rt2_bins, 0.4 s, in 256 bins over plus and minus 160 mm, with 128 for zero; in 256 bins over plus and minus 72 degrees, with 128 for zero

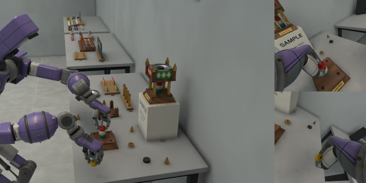R 656 -300 68, 0 0 -100, 100 -5 0, 14, tips 15 26 124, 15 66 125, 7 45 63, -10 43 56. L 641 -61 95, 4 -23 -97, -100 -9 -2, 14, tips 16 -27 124, 15 -66 125, 7 -45 63, -10 -44 56. Base. Camera 929 -1289 833, -9 91 -40, 99 11 2

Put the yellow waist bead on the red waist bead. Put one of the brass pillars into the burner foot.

0 128 128 128 128 128 128 255 128 128 128 128 128 128 128 128 128 128 128 128 128 128 128 128 128 128 215 126 145 133 125 113 133 128 128 128 128 128 128 128 128 128
